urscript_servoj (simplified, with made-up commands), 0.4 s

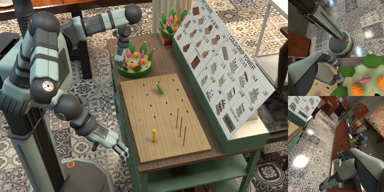R joints 155 -19 -61 119 -61 -15 -7, 443 -330 439, 0 0 -100, 100 0 0, 81, tips 13 -10 103, 18 89 104, 3 90 105, -11 90 102. L joints 100 27 -64 106 -67 -14 -150, 215 502 107, 14 33 -93, 31 88 36, 24, tips 12 -21 104, 20 -58 106, 6 -57 105, -8 -34 55. Torso joints 792. Base. Camera 695 -876 1214, -19 71 -68, 97 24 -2
right: servoj([2.7056, -0.3231, -1.0708, 2.0703, -1.0650, -0.2534, -0.1235])
right: rq_move(0)
right: set_thumb([0.013, -0.010, 0.103])
right: set_index([0.018, 0.089, 0.104])
right: set_middle([0.003, 0.090, 0.105])
right: set_ring([-0.011, 0.090, 0.102])
left: servoj([1.7534, 0.4651, -1.1117, 1.8530, -1.1648, -0.2390, -2.6117])
left: rq_move(180)
left: set_thumb([0.012, -0.021, 0.104])
left: set_index([0.020, -0.058, 0.106])
left: set_middle([0.006, -0.057, 0.105])
left: set_ring([-0.008, -0.034, 0.055])
set_torso([0.792])
set_base([0.000, 0.000, 0.0000])

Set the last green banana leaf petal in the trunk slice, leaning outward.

right: servoj([2.7063, -0.3251, -1.0703, 2.0698, -1.0651, -0.2543, -0.1214])
left: servoj([1.7888, 0.2032, -1.1045, 1.9085, -1.1571, -0.2550, -2.6395])
left: rq_move(179)
left: set_thumb([0.013, -0.021, 0.104])
set_base([0.000, 0.000, -0.0002])
